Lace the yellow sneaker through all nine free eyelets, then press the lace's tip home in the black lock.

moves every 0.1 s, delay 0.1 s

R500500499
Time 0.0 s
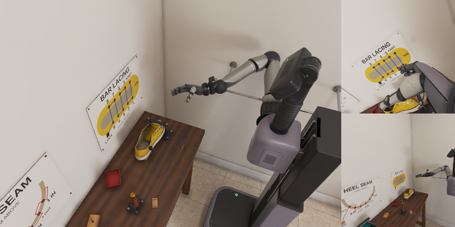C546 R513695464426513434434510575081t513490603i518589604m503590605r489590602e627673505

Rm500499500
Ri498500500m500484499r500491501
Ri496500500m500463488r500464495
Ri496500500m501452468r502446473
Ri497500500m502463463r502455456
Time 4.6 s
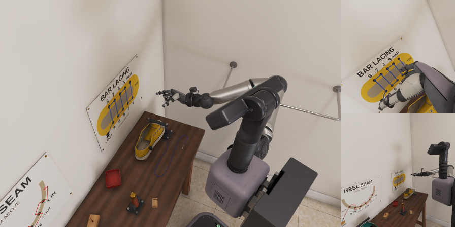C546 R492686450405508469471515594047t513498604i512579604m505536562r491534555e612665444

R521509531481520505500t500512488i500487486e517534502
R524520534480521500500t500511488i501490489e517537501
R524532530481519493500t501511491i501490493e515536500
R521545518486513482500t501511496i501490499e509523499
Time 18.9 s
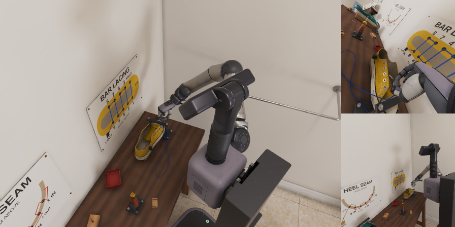C546 R490738462481595475414472457000t515533590i516544592m506538553r492536547e561653455

R480506499499463505500
R479506498499463504500
R479505498499464502500
R479505498499467501500
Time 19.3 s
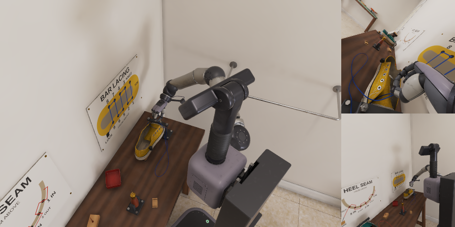C546 R483740462490594467443468424000t515533590i516544592m506538553r492536547e545665457

R483507497500474501500
R488509497500481501500
R494510498
R497511499500495500500
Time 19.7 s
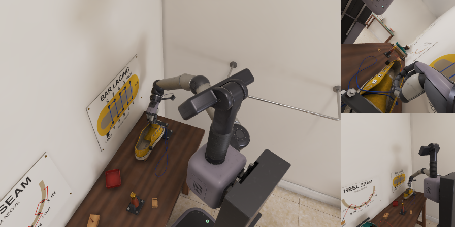C546 R479743462498594465465467412000t515533590i516544592m506538553r492536547e533675456

R499508499
hold
hold
hold
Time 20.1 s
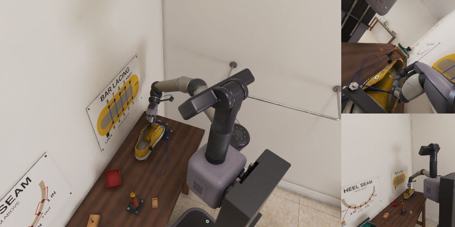C546 R478746462499594465466467412000t515533590i516544592m506538553r492536547e532677456

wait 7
R500499498
hold
hold
hold
R500500499
R501501499500500499500
R501503500
R501505500
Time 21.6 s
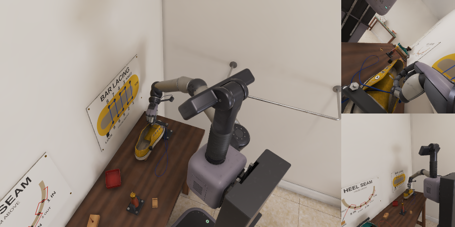C546 R479746462499594465466467412000t515533590i516544592m506538553r492536547e532677456

R501506501500500499500
R501505501
R501505500500500499500
R501505500500500499500
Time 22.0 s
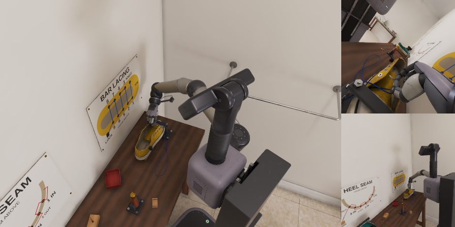C546 R479748463500594465466467412000t515533590i516544592m506538553r492536547e531679456

R501505500500499498500
R502505501t500512493i503486489
R502505501
R503504500500500499500
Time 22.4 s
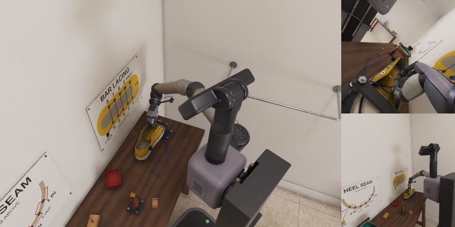C546 R480750463502594465466468412000t515533590i516544592m506538553r492536547e530682456

R503503498
R504501497
R505500497
R506499497
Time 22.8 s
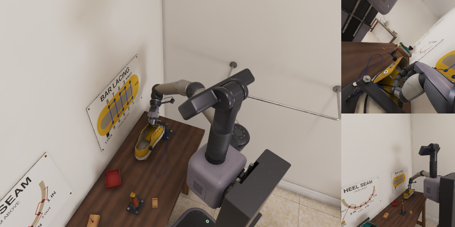C546 R481751463503594465465468412000t515533590i516544592m506538553r492536547e531681456

R506499497
R506498496
R505498496500500498500
R503499497500499494500
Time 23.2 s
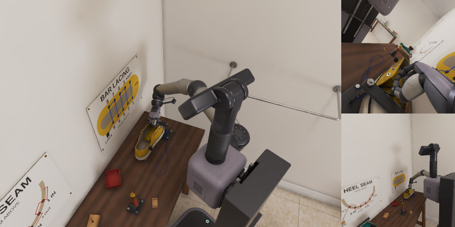C546 R483751462504593465465468412000t515533590i516543591m506538553r492536547e532679457

R502501497500498490500
R501501497501497487500
R500501498501497486500
R500501498501497486500
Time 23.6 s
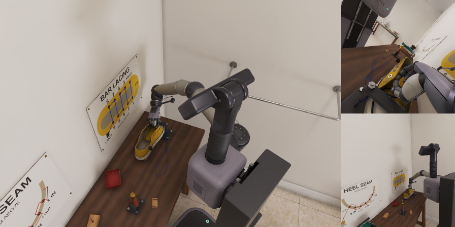C546 R484752462517592465464473411000t515533590i516543591m506538553r492536547e528682455

R501501497500497486500
R502501497500497486500
R502500497500497486500
R503500497501497487500
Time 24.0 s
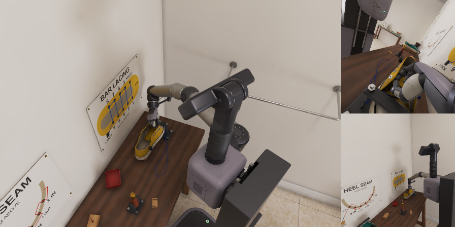C546 R485752461534588466463480409000t515533590i516543591m506538553r492536547e523687452

R503499497501497488500
R503499497501497489500
R503499497500498491500
hold
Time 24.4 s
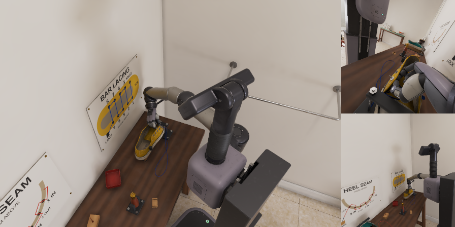C546 R486752461546583468463485408000t515533590i516543591m506538553r492536547e520692449

hold
R500499499500500502500
hold
hold
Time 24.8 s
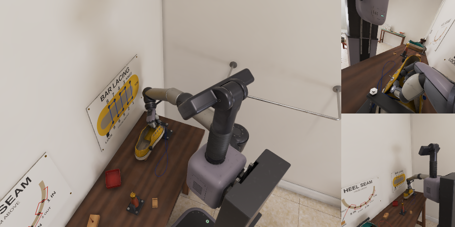C546 R486752461547583468464485408000t515533590i516543591m506538553r492536547e520692449

hold
hold
hold
Rt500506497i501492495
Rt499500500i500499500
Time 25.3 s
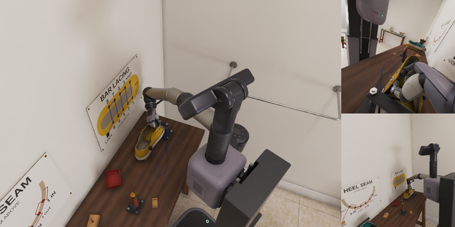C546 R486752461546583468464485408000t515533590i517543591m506538553r492536547e520692449

Rt500498500i500502500
Rt500497500i499503500
Rt500496500i499505500
Rt500492500i498508500m500499502r500499502
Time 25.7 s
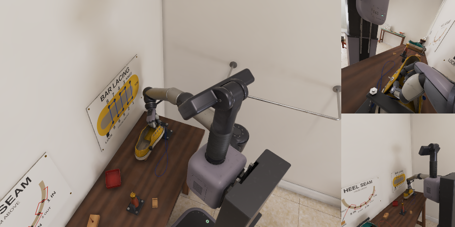C546 R486752461546583468464485408000t514531590i516546592m506538553r492536547e520692449

Rt501492500m500500505r500499504
Rm500499506r500499504
Rt501499500m500499506r500499505
Rm500500504r500499504
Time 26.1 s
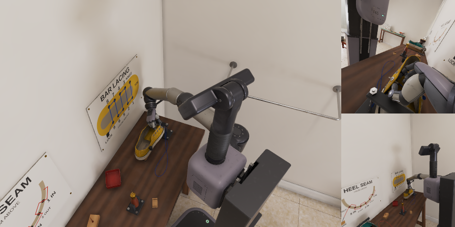C546 R486752461546583468464485408008t515524590i515553592m506536559r492535551e520692449

Rt500502500m500500503r500499504
hold
Rt500502500
hold
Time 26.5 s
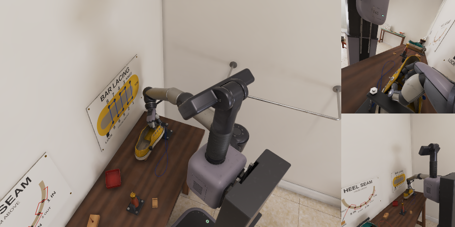C546 R486752461546583468464485408007t515525590i515553592m506536562r492534555e520692449

R500499498502501503500
R498500499504502509500t500502500
R498500499505503513500
R497499500506503515500
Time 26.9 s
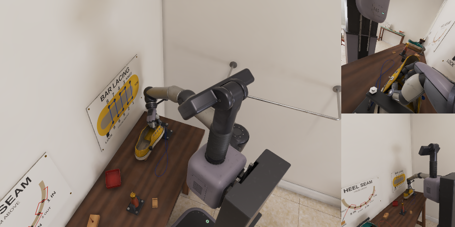C546 R486753461539587470463485408005t515527590i515553592m506536562r492534555e522686451

R498499500505502512500t500499500
Rt500499500
hold
hold
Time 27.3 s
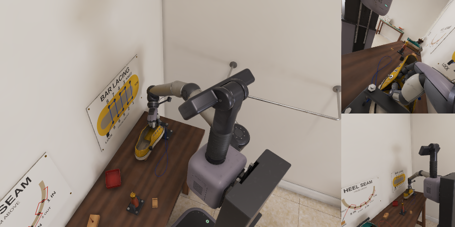C546 R485753461529592473463485408006t515526590i515553592m506536562r492534555e525680452

hold
hold
hold
hold
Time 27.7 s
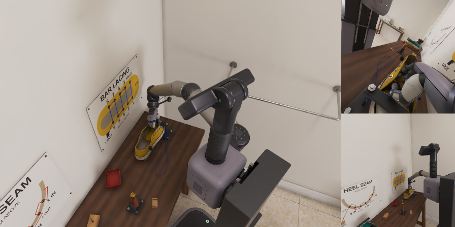C546 R485753461529592473463485408006t514526590i515553592m506536562r492534555e525680452

R499500497500500501500
R497500496
R496500496
R497500496
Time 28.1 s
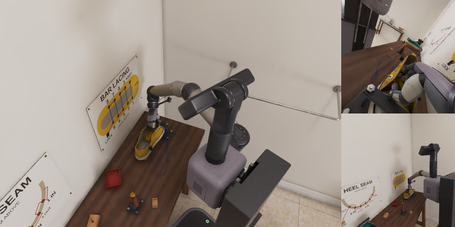C546 R484753461528592473463485408006t514526590i515553592m506536562r492534555e525680452

R498500497
hold
hold
Rt500505500i501495500
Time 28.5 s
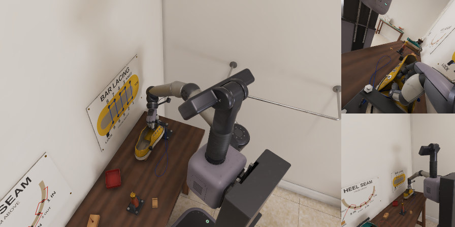C546 R484753460528592473463485408006t514526590i515553592m506536562r492534555e525681452

hold
Ri501495500
Rt500503500i500495500
Rt500502500i500495500
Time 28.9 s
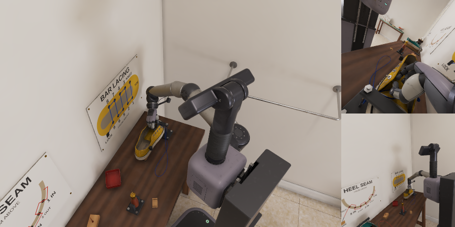C546 R484753460528592473463485408000t515531591i516547592m506536562r492534555e524681452

Rt500502500i500495500
Rt500503500
Rt500504500
Rt500504500i500498499
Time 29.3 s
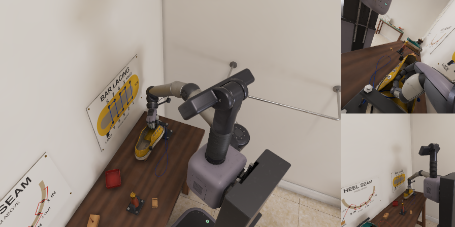C546 R484753460528592473463485408000t514533591i516543592m506536562r492534555e525681452

Rt500501499
Rt501505496i502493495m500500499r500500499
Rt501509494i502490493m500500497r500500497
Rt502511493i502489492
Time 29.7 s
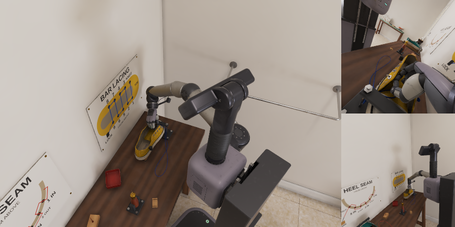C546 R484753460528592473463485408000t515533591i517543592m506536561r492534554e525681452

Rm500500497
R501499499499499497500t502509495i501491494m500500497r500500498
R503498499497498491500r500500498
R505498499495498487500m500500497r500500498
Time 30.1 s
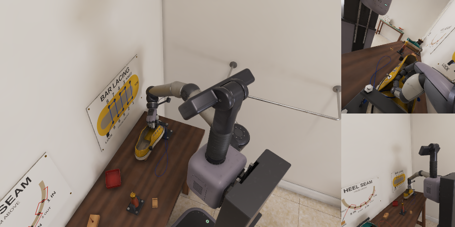C546 R484753460532591472464485408000t514533591i516543592m506536557r492534551e523683452

R506497500495498485500r500500498
R505498500495498488500
Rt502507496i501493496m500500498r500501498
R501499499499499497500r500501498
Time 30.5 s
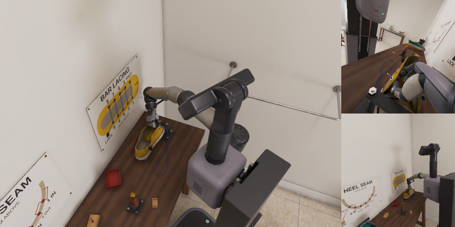C546 R486752461545583468464484408000t514533591i517543592m506536555r492534549e520691450

Rm500501498
Rt501508495r500501499
Rt501509494i499491493
R502498498t501510494i499490493r500501499
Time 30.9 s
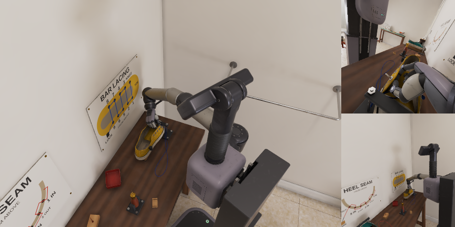C546 R486753461546583468464485408000t515533591i518543592m506537553r492536547e520692449

hold
hold
R499500499
Rt502509495i501491494
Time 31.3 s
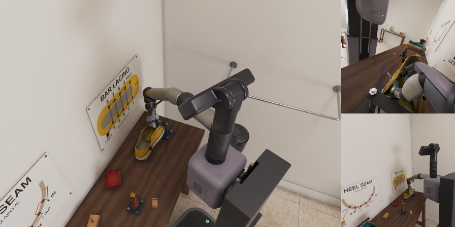C546 R486752461546583468464485408000t514533591i516543592m506537553r492536547e520692449

Rt501504498i500496498
Rt500499500i500501500
Rt500498500i500502500
Rt500496500i500504500
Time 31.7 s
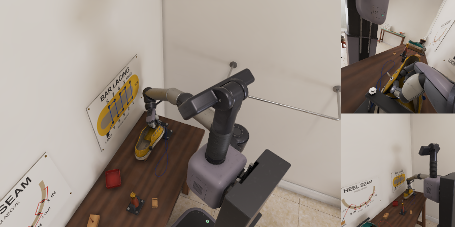C546 R486752461546583468464485408000t514532591i516543592m506537553r492536547e520692449

Rt500494500i499509500m500499504r500499504
Rt500496500m500499506
Rm500499507r500500505
Rm499500505r500499505
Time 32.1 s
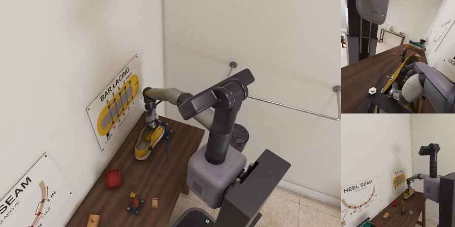C546 R486752461546583468464485408004t514527591i515552592m506536558r492535551e520692449

Rm499500504
Rr500499503
R501499499r500499502
R501498499
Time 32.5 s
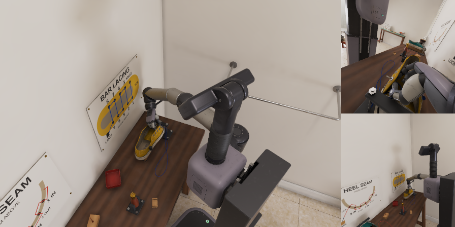C546 R486752461546583468464485408005t514527591i515553592m505536562r492534555e520692449

R502498500
hold
R499497500501500502500
R495494501502500506500
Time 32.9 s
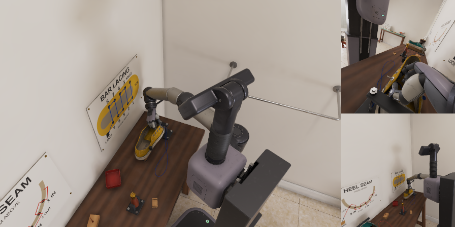C546 R486752461545583468464485408004t514527591i515553592m505536562r492534555e520691450

R493490502503500512500
R493487503504500517500
R496487503505500520500
R499488502505500521500
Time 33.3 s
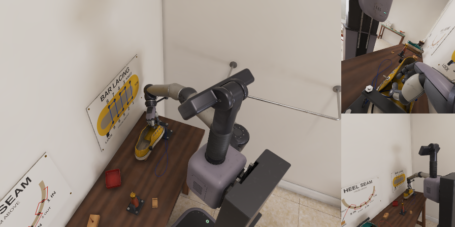C546 R484749462530591472467483407004t514527591i515553592m505536562r492534555e524682452

R506491501505500521500
R514493499505500521500
R518495498505500518500
R516496497504500513500
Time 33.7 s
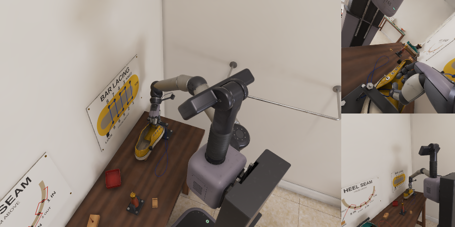C546 R486747463506597478471481406004t514527591i515553592m505536562r492534555e535670455

R510498497502500508500
hold
hold
hold
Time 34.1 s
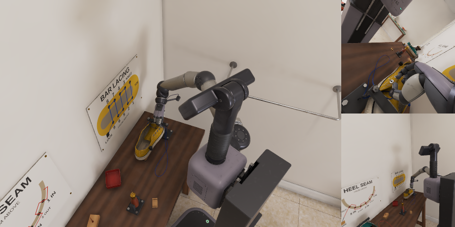C546 R489747463499598480473480406004t514527591i515553592m505536562r492534555e539667456

hold
hold
hold
R501500498497504499500
